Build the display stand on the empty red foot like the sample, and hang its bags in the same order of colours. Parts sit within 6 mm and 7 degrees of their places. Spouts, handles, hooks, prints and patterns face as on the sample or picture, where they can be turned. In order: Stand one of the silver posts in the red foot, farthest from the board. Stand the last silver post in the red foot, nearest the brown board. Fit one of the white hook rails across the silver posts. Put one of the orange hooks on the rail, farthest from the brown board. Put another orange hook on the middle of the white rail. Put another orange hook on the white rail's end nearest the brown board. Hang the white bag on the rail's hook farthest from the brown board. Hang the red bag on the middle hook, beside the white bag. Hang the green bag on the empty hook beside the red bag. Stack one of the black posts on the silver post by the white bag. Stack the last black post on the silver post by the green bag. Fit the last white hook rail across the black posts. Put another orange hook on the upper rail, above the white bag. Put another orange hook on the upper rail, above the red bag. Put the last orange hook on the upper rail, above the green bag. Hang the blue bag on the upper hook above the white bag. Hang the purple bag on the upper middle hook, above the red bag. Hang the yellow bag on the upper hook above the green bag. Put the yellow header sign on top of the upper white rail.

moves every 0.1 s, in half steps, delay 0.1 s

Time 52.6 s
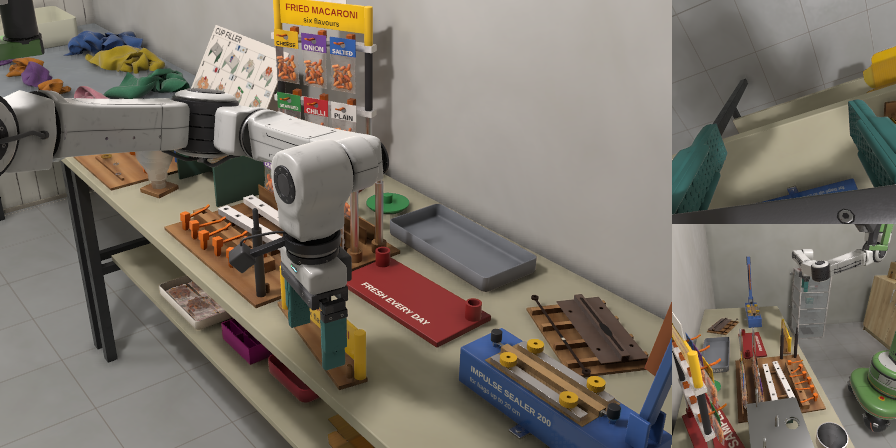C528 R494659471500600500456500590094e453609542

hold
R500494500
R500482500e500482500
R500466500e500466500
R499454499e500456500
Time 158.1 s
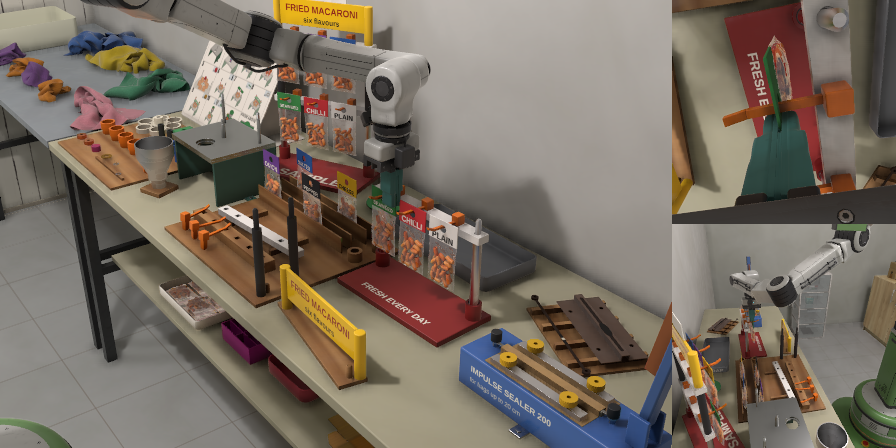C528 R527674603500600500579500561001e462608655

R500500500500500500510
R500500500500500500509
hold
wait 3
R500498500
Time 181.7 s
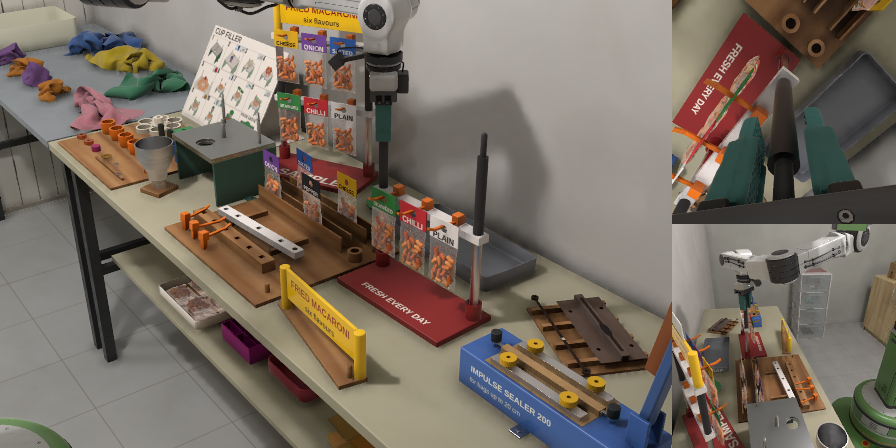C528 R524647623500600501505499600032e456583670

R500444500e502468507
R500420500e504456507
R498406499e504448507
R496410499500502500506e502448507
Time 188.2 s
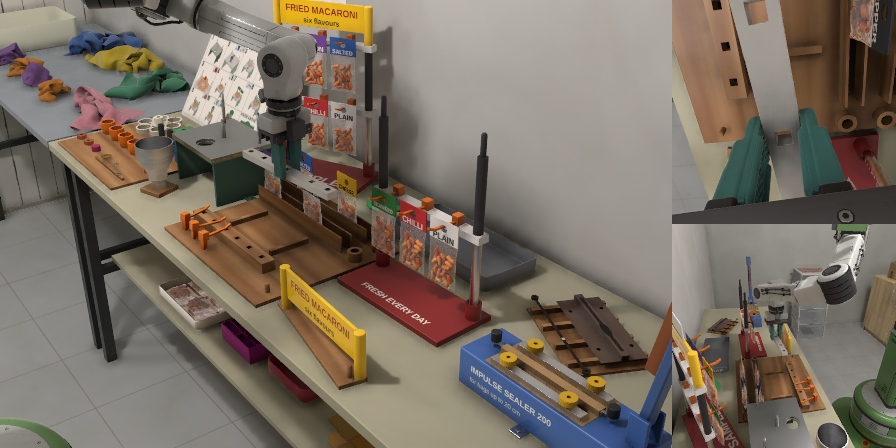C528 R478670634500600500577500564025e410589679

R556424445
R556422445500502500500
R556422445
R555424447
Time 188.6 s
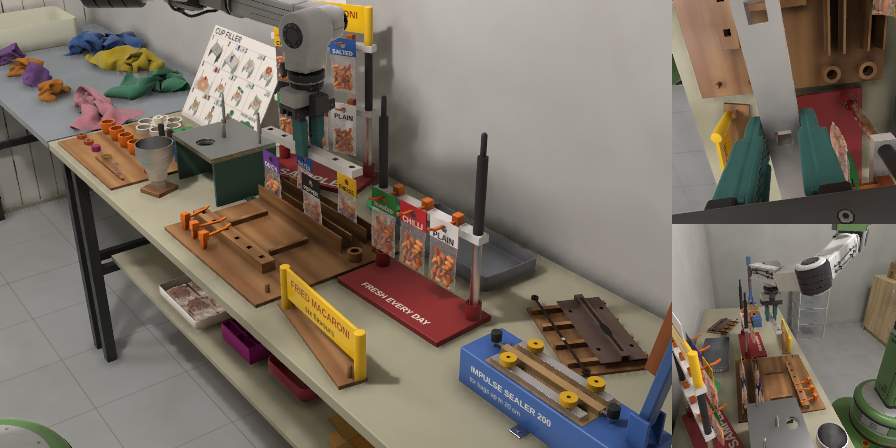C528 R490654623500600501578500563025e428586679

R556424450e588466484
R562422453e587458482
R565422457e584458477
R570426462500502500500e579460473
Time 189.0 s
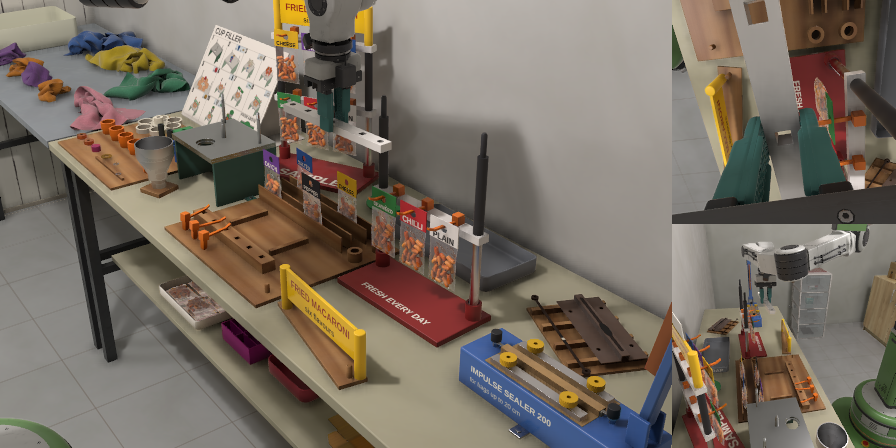C528 R502637612500600500578500563025e447579675

R575432466e579462465
R585446467e576466462
R593462469e576476454
R596480470499502498500e571486450
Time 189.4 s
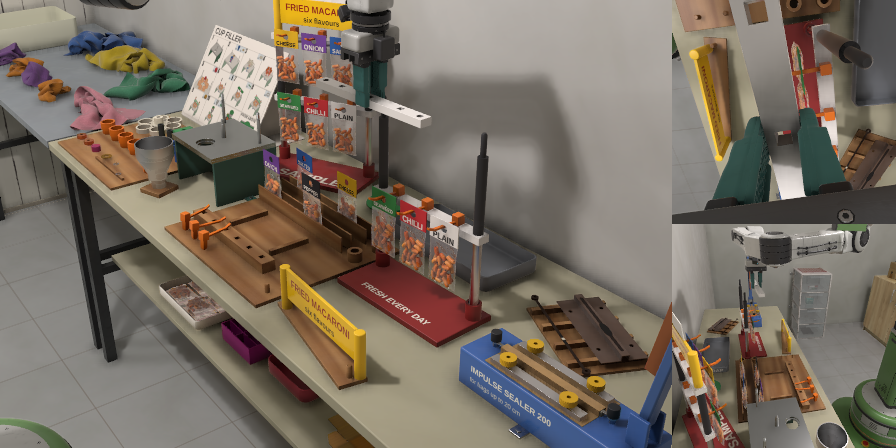C528 R519624605499600501578500562025e464570668

R596492472e565488450
R582500476501502498500
R564502481
R543500490
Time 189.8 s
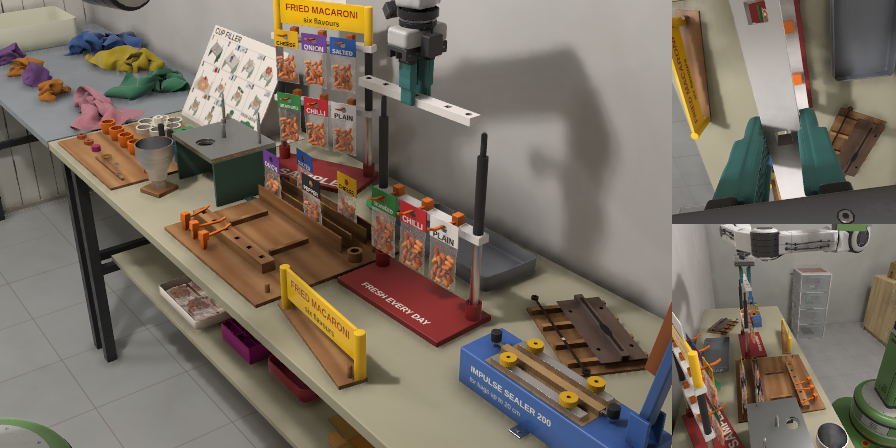C528 R538622599499600500579500561025e478568657

R524500495
R511500497
hold
hold
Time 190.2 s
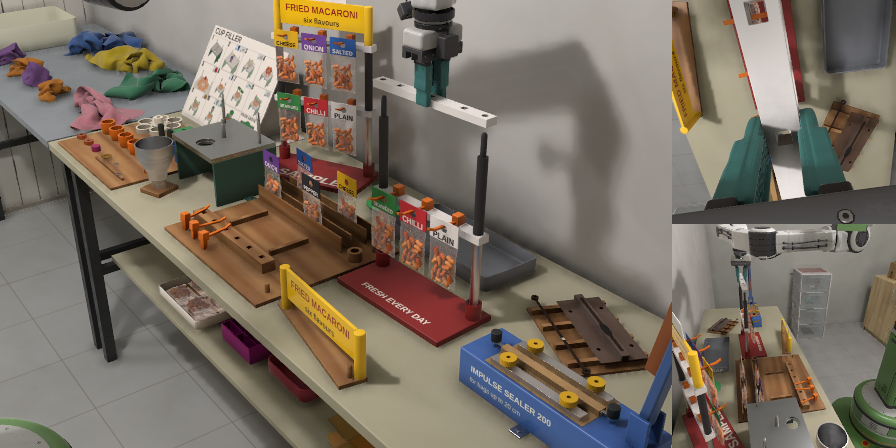C528 R543623597500600500579500561025e482568653

R500498500
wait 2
R500506500
R501512502
R499518502
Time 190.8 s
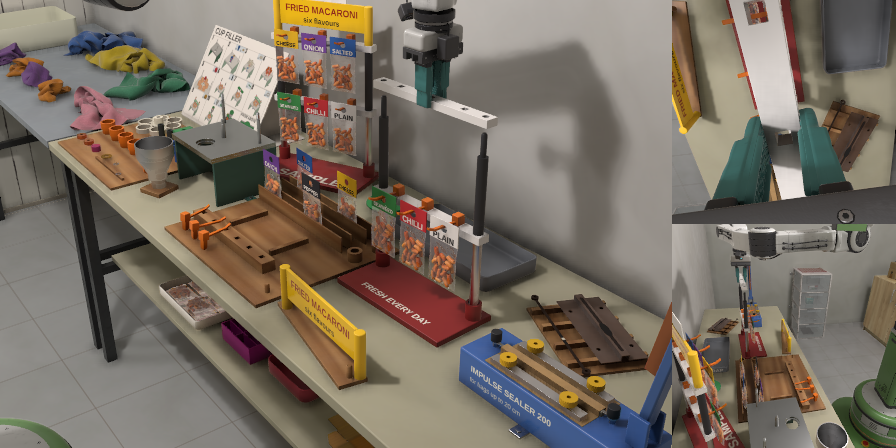C528 R543624598500600500579500561025e482568653

R500520500
R500518500
R500514500
hold
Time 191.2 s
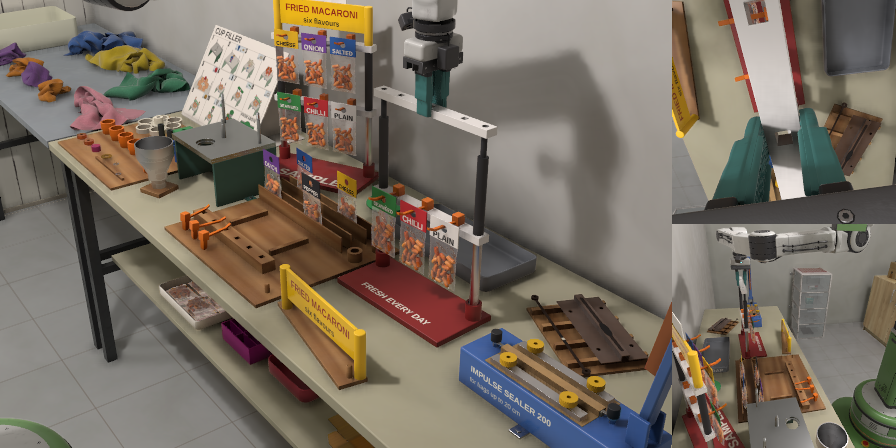C528 R543628598500600500579500561025e482571653

R500502500
hold
hold
R500504500
R498512499
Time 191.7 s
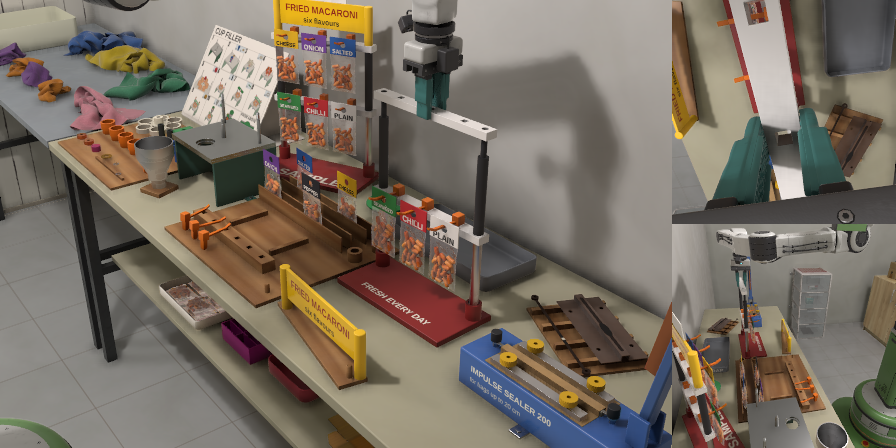C528 R543628598500600500579500561025e482571653

R498520499
R500524500
R500526500
R498528499e501508498
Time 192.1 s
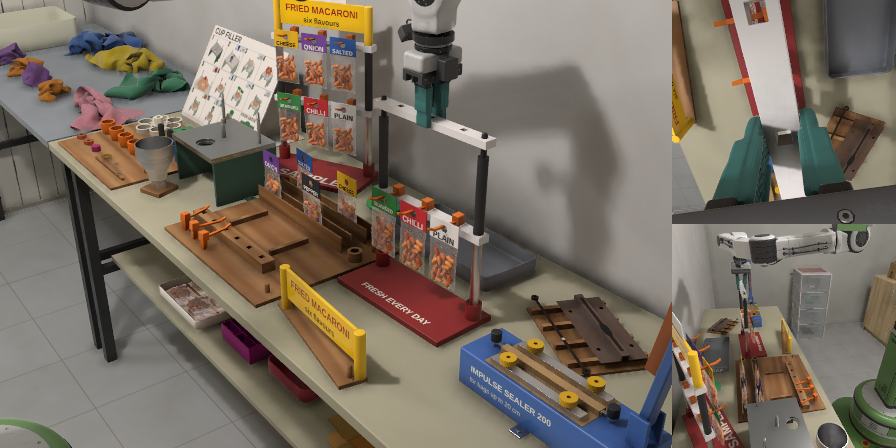C528 R543633598500600500579500561025e482574653

R498522499
R500514500
hold
hold
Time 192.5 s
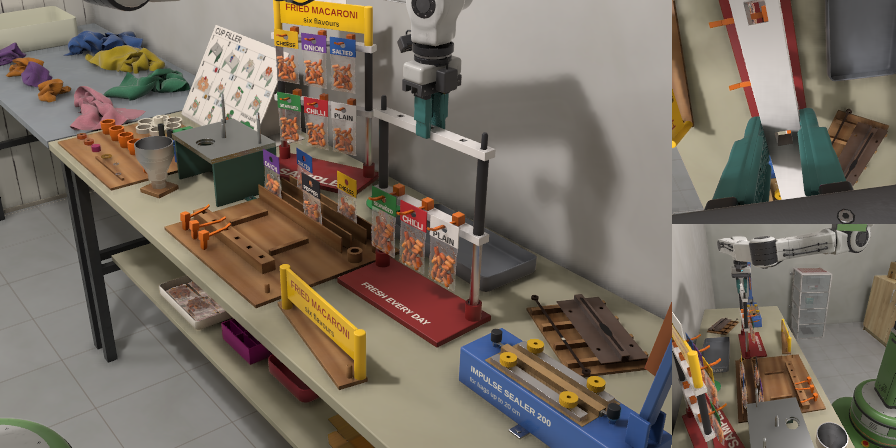C528 R543637598500600500579500561025e482575653

R500504500500500500513
hold
hold
hold
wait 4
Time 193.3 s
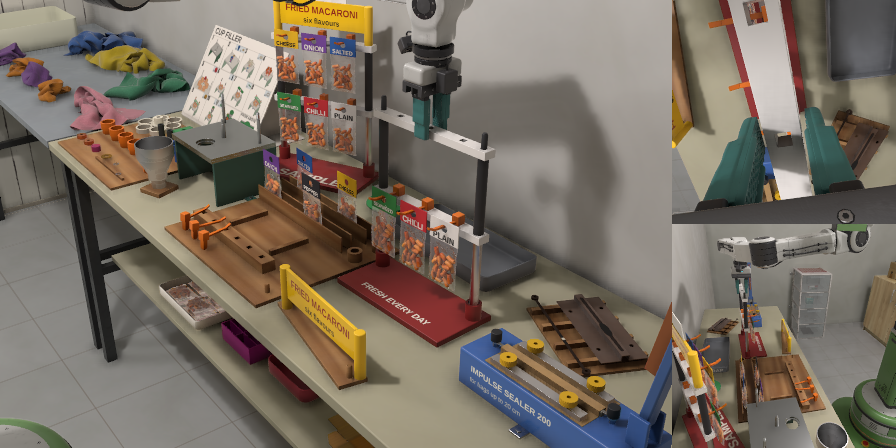C528 R543638598500600500579500561037e482576653

R500496500
R500486500
R498470499500502500490
R492446500500506500500
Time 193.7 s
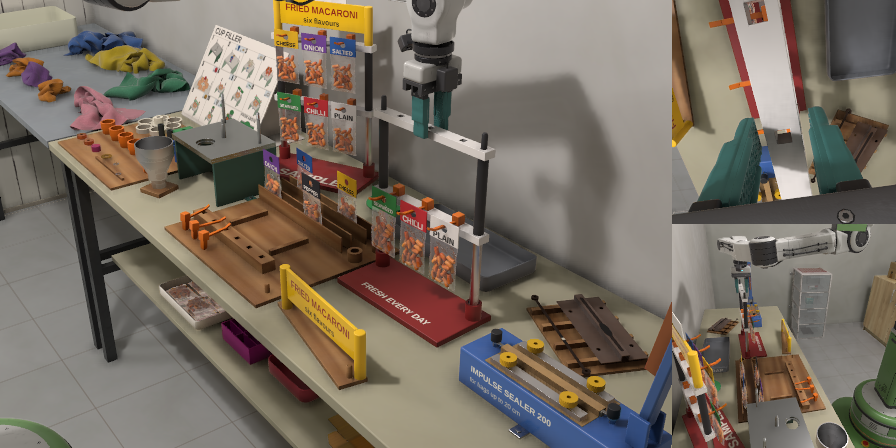C528 R543636598500600500579500561038e482575653

R483424501499510502500
R466410503499518502500e486454519
R449410502498526501500e475450528
R428426504498530501500
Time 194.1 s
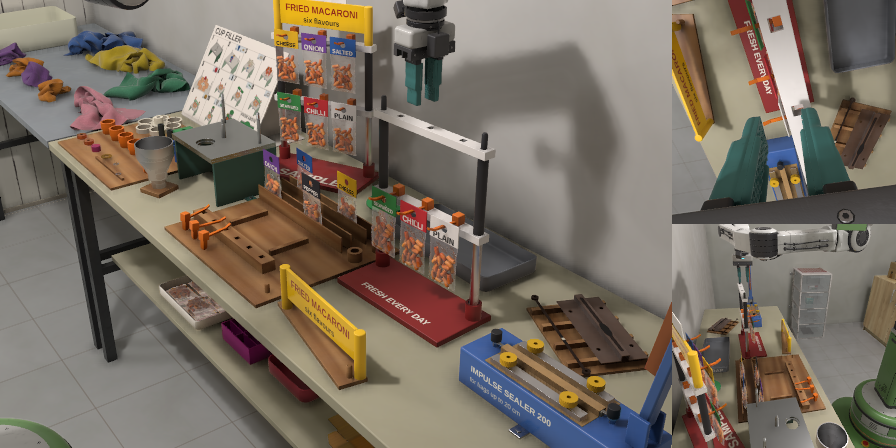C528 R538619598500600500585500552028e480568655

R408450506498530501500
R398476508498530501500
R393500510499532504500e441506543
R397524516497532503500e436518542
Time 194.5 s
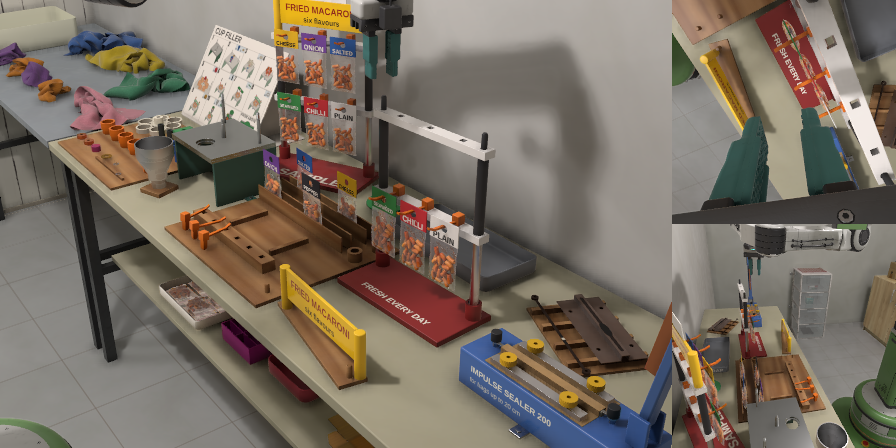C528 R521611599499600498594501535028e471563664

R402542521498528501500
R411560528498526501500
R420568531497526503500
R427576535497524503500
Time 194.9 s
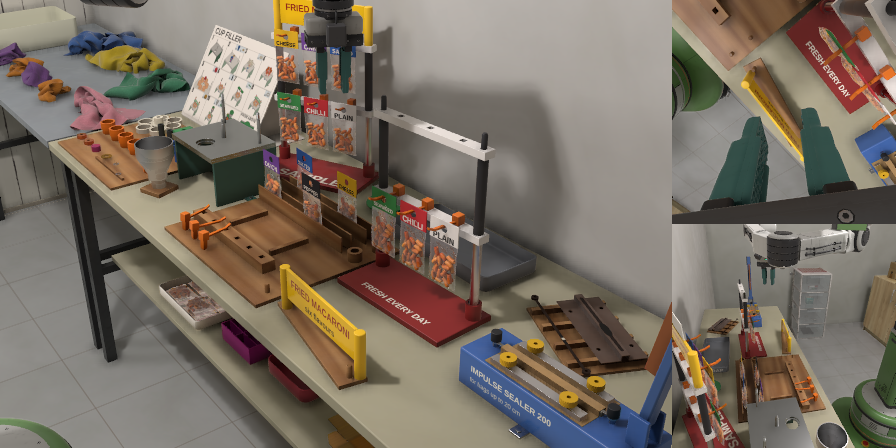C528 R499621605498600497599502511028e455570673

R431576536498522501500e411542526
R432576539500522500500
R432576540500522500500
R432576540498522501500
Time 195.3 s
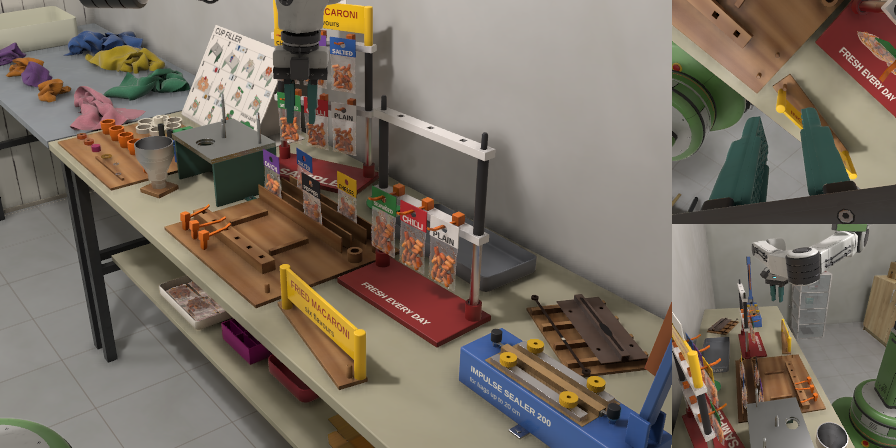C528 R484637613497600497600503494028e436579678

R432576539498522501500
R434576541498522499500
R434576541498522499500
R434576541498522501500e408500494
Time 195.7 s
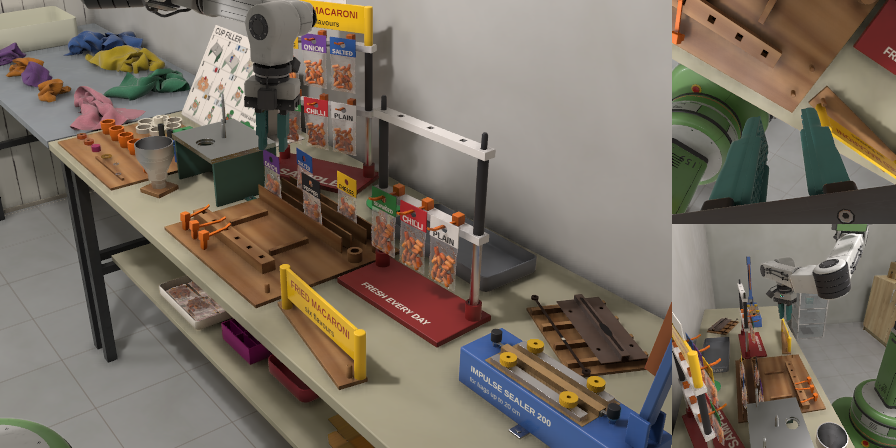C528 R469654621496600495598503478028e414586680

R434576539498522501500
R432576539498522499500
R432576540498522499500
R432576540498522499500
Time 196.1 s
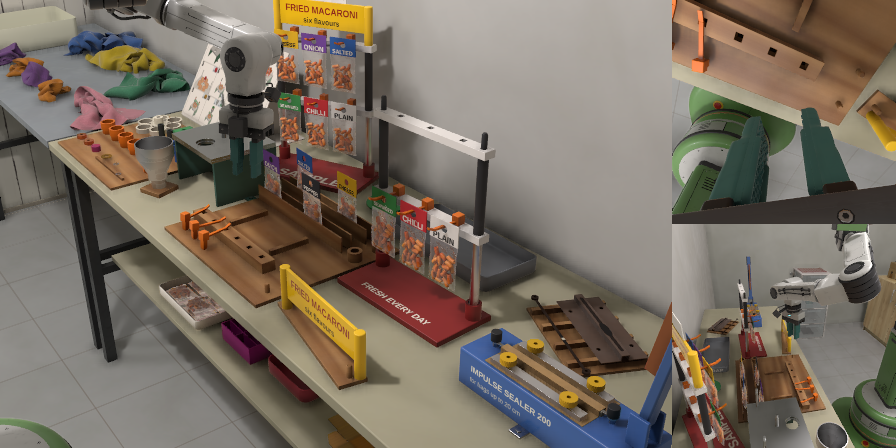C528 R455671630495600494593502462028e395586677

R434576541498522499500
R434578539498522501500
R436578540498524501500
R441576537498526499500e471508485
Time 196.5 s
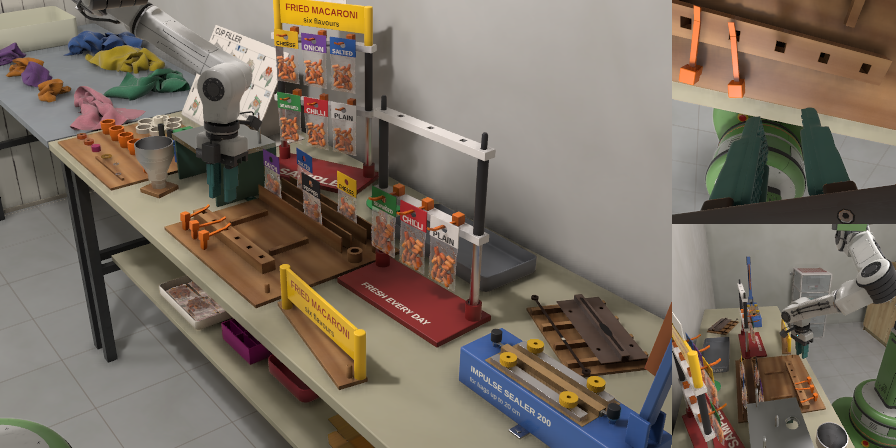C528 R441688638493600493585502448028e383585674

R449570533498526499500e457526475
R462550522498522499500e460532472
R478530510498516499500e473524479
R488514505498510499500e483514487
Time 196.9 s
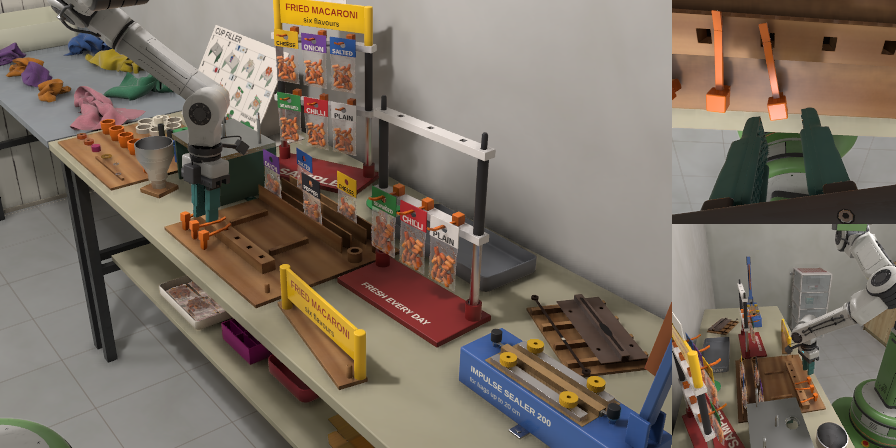C528 R431700644493599493575501434028e375589669

R495506503e487512488
Re492508491
hold
hold
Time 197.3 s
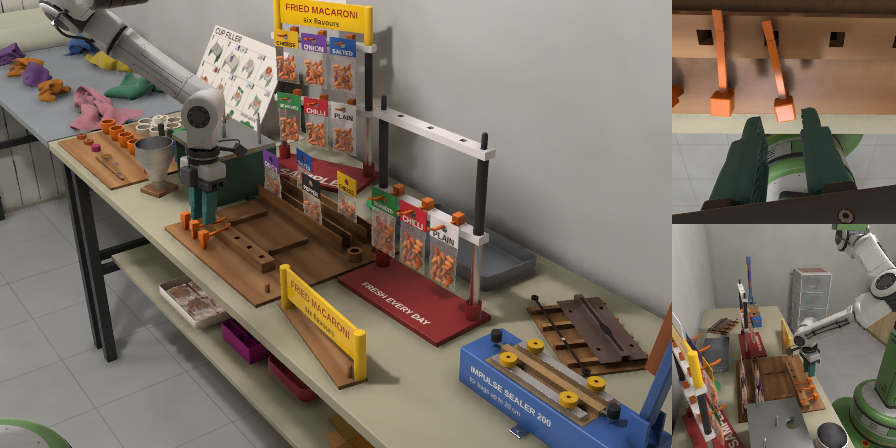C528 R430702645493599492573500431028e372592667

R501508498502498501500
R501518496
R499534496
R497542497e497538482
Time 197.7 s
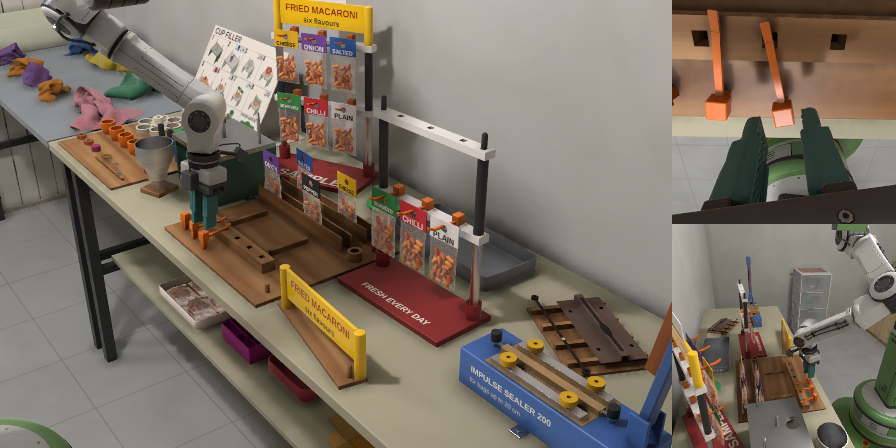C528 R430705645493599493573501432028e373593667

R497538497e489542474
R496524499e488530478
R498512499e493516488
Re497508495
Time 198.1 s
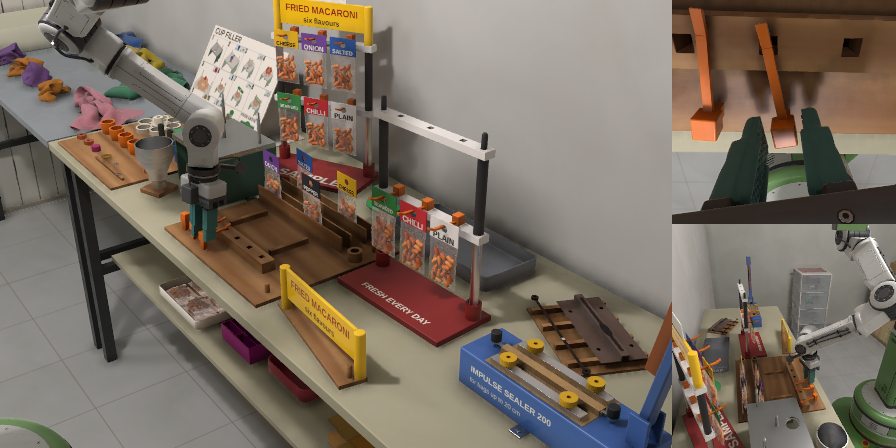C528 R430712644492599493573501432028e372600663

hold
R500498500500500500472
hold
hold
hold
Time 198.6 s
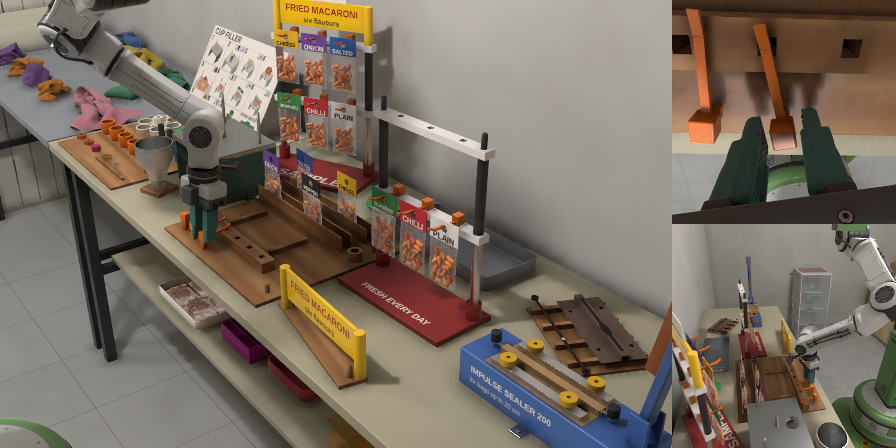C528 R430712644492599493573501432028e371601662

hold
hold
hold
hold
R500488500
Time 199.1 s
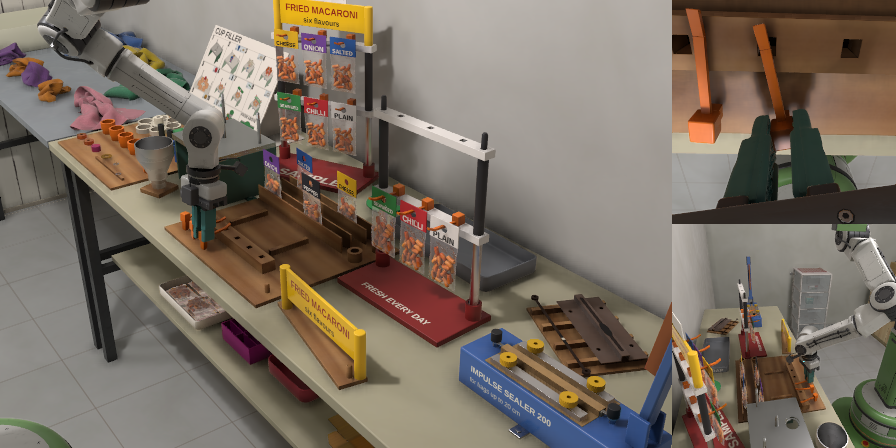C528 R430712644492599493573501432016e371601662

R500472500
R507444496502494501500
R517422491502488501500
R537406482502474501500e496476507
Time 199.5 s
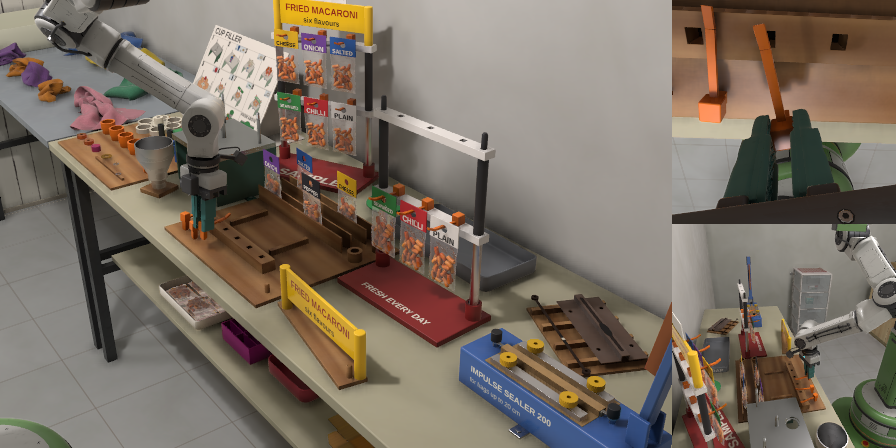C528 R431703644493600494575501434016e370598663

R556398473503462503500e507496506
R573398463503452503500e527518508
R581402459505446504500e547532512
R583406458506442502500
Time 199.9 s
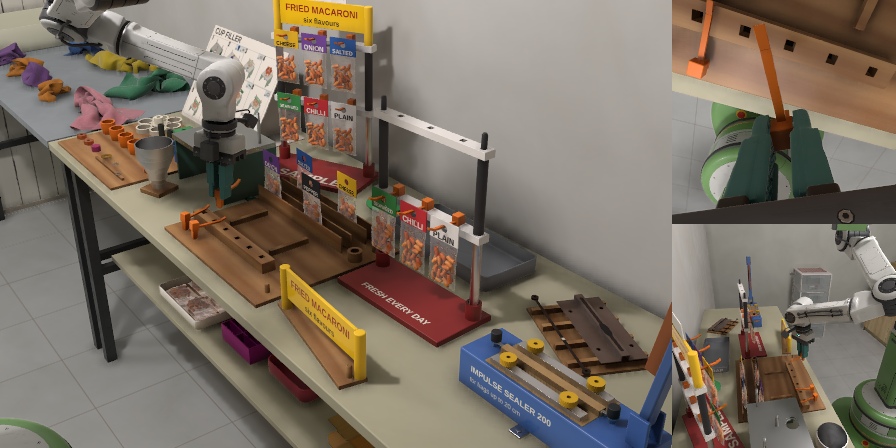C528 R443682637493600494591504459016e372596665

R586406456506442502500
R588406455504442501500
R588406457504442501500e620524525
R586406456504442501500e641472545
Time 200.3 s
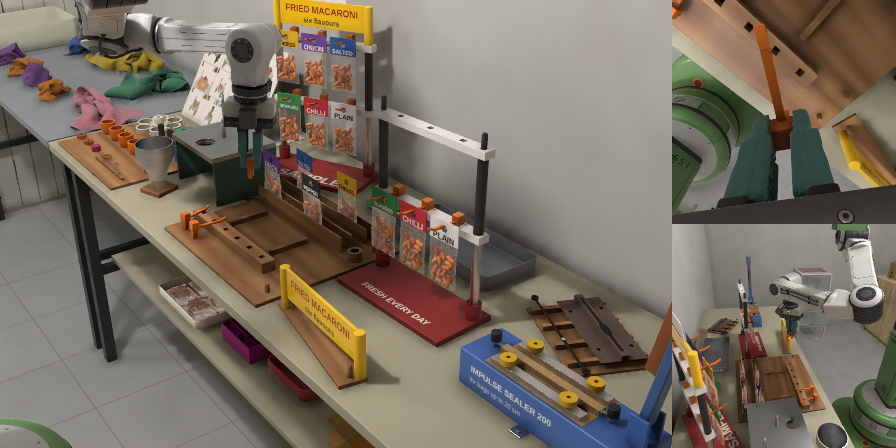C528 R461662628495600495600505500016e388604668

R586406456504442501500e653428553
R588406455504442501500e654408543
R588406455504440501500e646422520
R588406455504440501500e638420505
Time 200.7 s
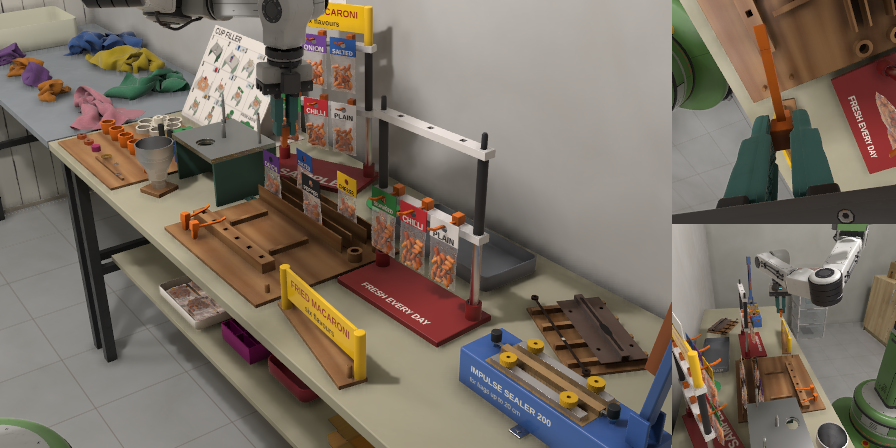C528 R479642620495600496591506542016e418593677

R588410455502440501500e628422492
R593424452502438499500e619442477
R598442452502434499500e613460464
R598466450504434499500
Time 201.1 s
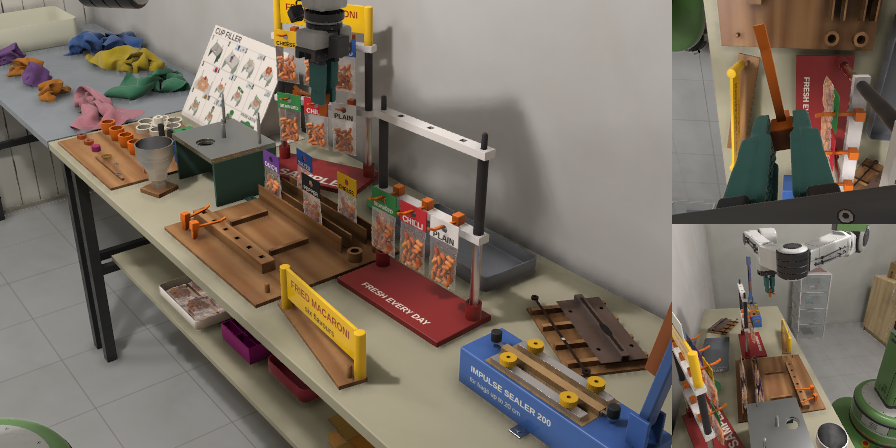C528 R499624610496600497563505577016e446578676

R598484450504434499500
R598496451502432499500
R600500452502432499500
R600502452502432499500
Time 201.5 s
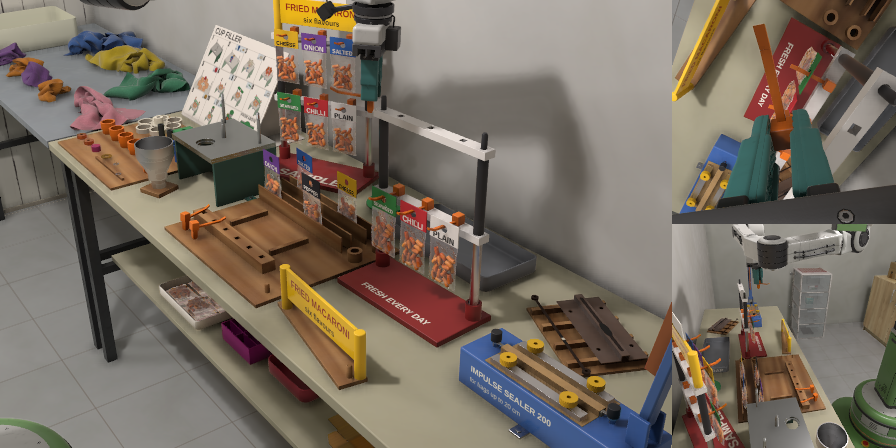C528 R520621599497600498519502598016e468574665

R598502452503432497500e573488436
R597502453503434497500
R596502455503436497500
R587506459503440497500
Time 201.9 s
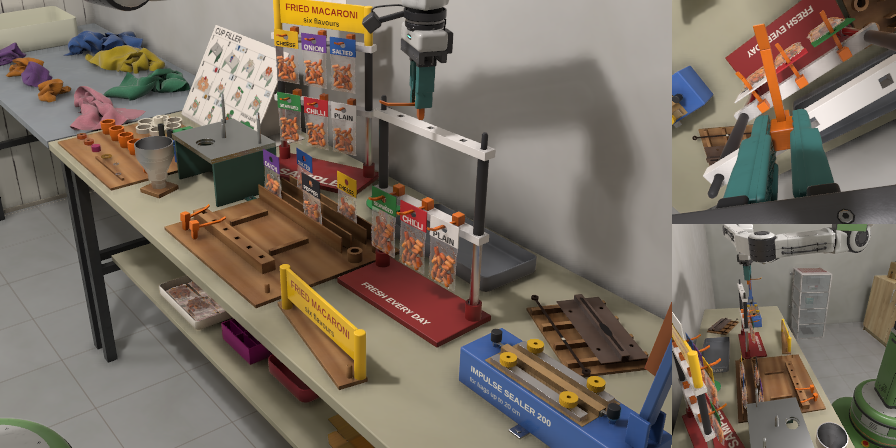C528 R540621589498600499470500596016e484572651

R571510465501450496500
R549516477501466498500
R528520489501478498500
R514516496
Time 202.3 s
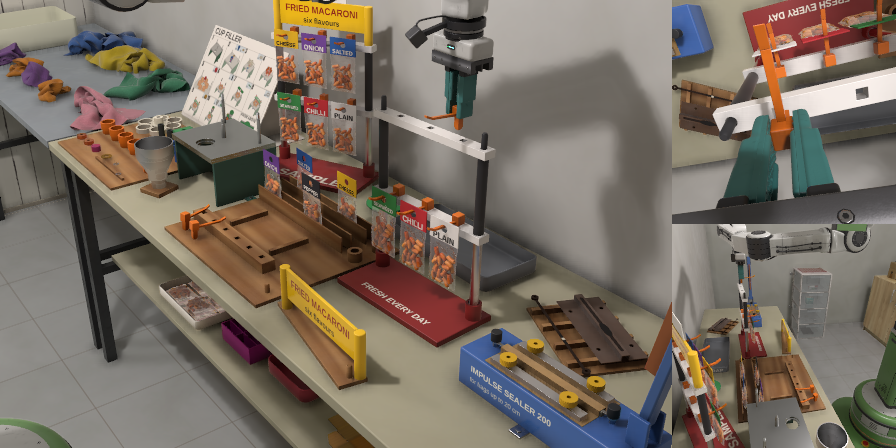C528 R554623582499600500442500581016e493572639

R506508500501496498500
R502502501
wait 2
R500502500
R500504500499500502500
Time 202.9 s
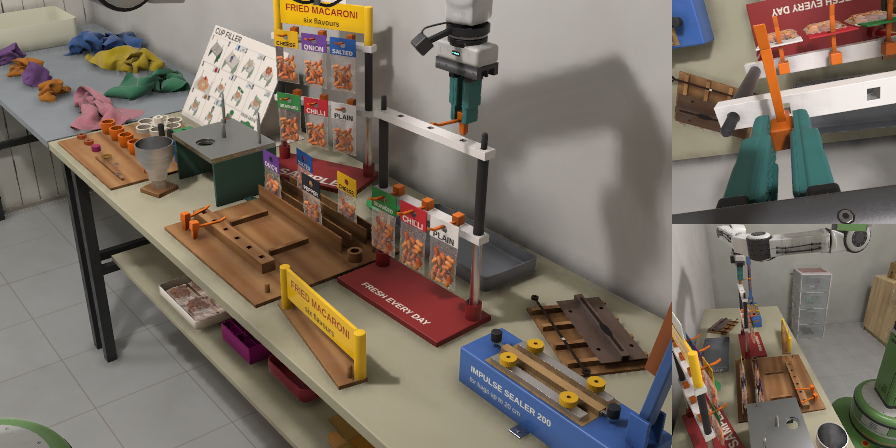C528 R555625582501600500439500579016e494573637

R502504501
R502502501
hold
R500500500
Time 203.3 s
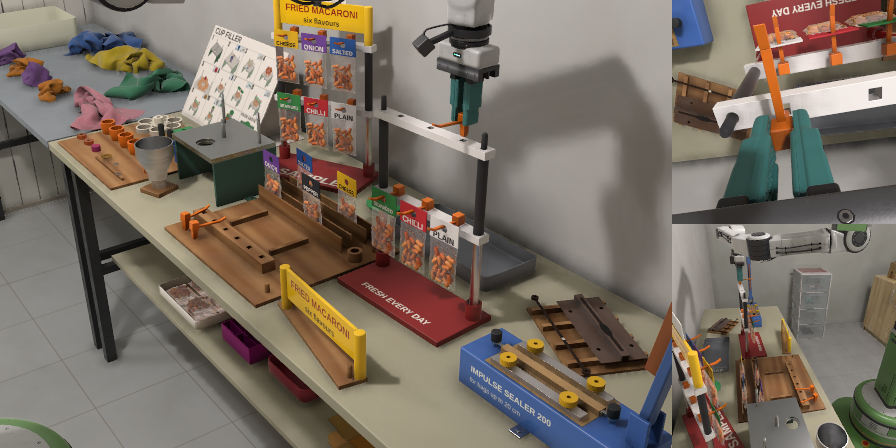C528 R556626582500600500439500579016e494574637

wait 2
R498504499
R498510499e499498502
R500516500
R500518500
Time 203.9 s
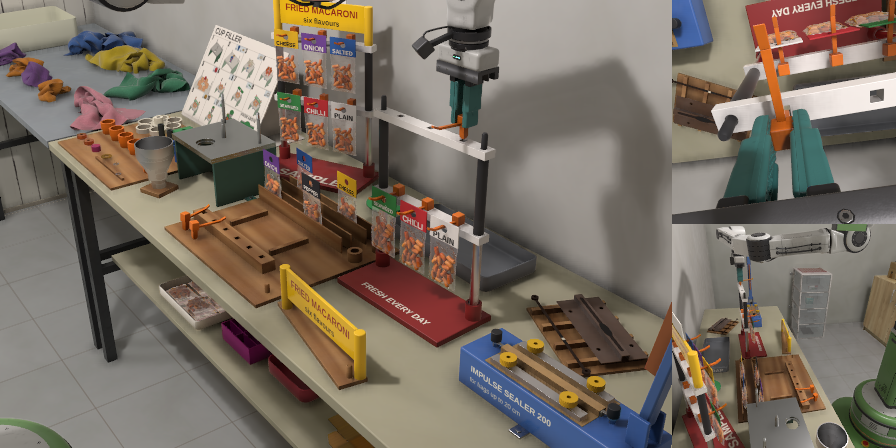C528 R555627582500600500439500579016e494574637

R498522499
R498522499
R498520501
R498516501
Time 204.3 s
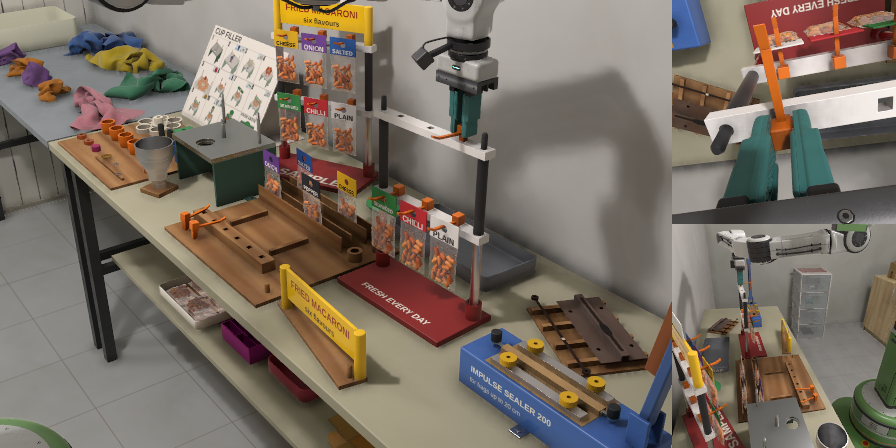C528 R555632582500600500439500579016e494576637

hold
hold
R500504500500500500514
hold
hold
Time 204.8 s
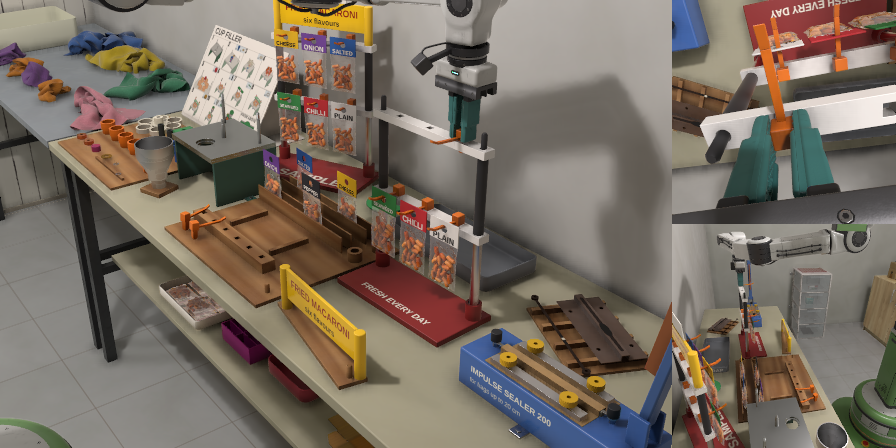C528 R555633582500600500439500579016e494577637

hold
hold
hold
R500492500
R500478500
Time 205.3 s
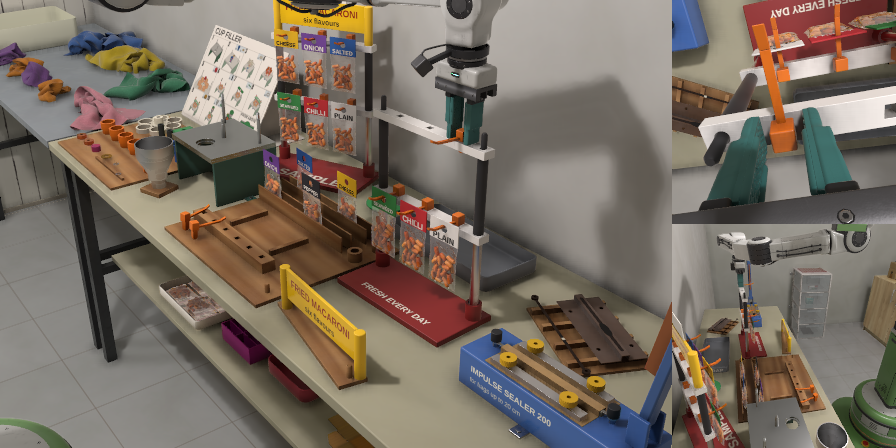C528 R555634582500600500439500579030e494578637

R496462501
R490450505
R475452514500502500500
R455468524e476482541
